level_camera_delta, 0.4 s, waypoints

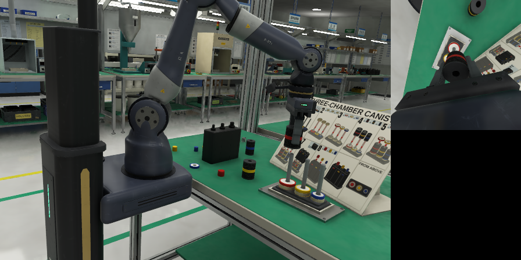R 305 233 885, 0 100 0, 9 0 100, 47. Base. Camera 413, 2 25 97, 100 -7 0

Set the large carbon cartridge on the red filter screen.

R501499490499500500491 B500500500
